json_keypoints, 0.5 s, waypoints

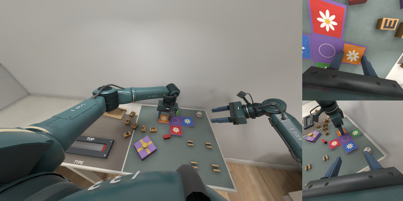R 552 -187 924, 13 78 -62, 99 -16 0, 70. L 531 73 836, -1 10 -99, -16 98 10, 54. Base. Camera 109 26 1334, 72 23 -65, 30 -95 0
{"right": {"points": [536.0, -279.9, 997.8, 507.1, -179.6, 923.4, 595.9, -194.2, 923.7]}, "left": {"points": [531.8, 60.2, 955.3, 524.9, 108.8, 839.8, 537.0, 36.7, 832.2]}, "base": [0.0, 0.0, 0.000]}

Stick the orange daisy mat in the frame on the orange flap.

{"right": {"points": [536.8, -280.1, 997.5, 507.8, -179.8, 923.0, 596.6, -194.4, 923.3]}, "left": {"points": [531.4, 59.0, 955.9, 522.4, 115.7, 841.6, 536.9, 29.0, 831.7]}}
